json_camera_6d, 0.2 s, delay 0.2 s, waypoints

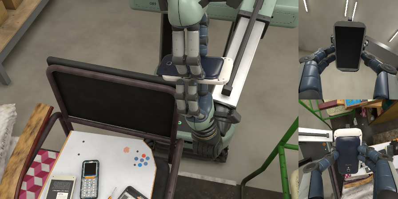R 86 -70 491, 25 69 68, -35 72 -60, 44, tips 0 -31 145, 12 30 147, -12 30 146. L 80 -50 516, -26 -66 -70, 34 -75 57, 58, tips 0 38 145, 12 -37 146, -12 -37 146. Camera 739, 0 -63 -78
{"right": {"position": [0.086, -0.070, 0.491], "rotation": [0.902, 0.093, -0.422, -0.354, 0.722, -0.595], "gripper": 0.044, "thumb": [0.000, -0.031, 0.145], "index": [0.012, 0.030, 0.147], "middle": [-0.012, 0.030, 0.146]}, "left": {"position": [0.080, -0.050, 0.516], "rotation": [0.901, 0.092, -0.424, 0.344, -0.745, 0.571], "gripper": 0.058, "thumb": [0.000, 0.038, 0.145], "index": [0.012, -0.037, 0.146], "middle": [-0.012, -0.037, 0.146]}}

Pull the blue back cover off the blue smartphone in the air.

{"right": {"position": [0.079, -0.068, 0.494], "rotation": [0.902, 0.094, -0.422, -0.354, 0.722, -0.595], "gripper": 0.043, "thumb": [0.000, -0.031, 0.146], "index": [0.012, 0.030, 0.146], "middle": [-0.012, 0.030, 0.147]}, "left": {"position": [0.080, -0.051, 0.516], "rotation": [0.897, 0.082, -0.435, 0.344, -0.747, 0.569], "gripper": 0.043, "thumb": [0.000, 0.009, 0.137], "index": [0.012, -0.014, 0.141], "middle": [-0.012, -0.014, 0.142]}}
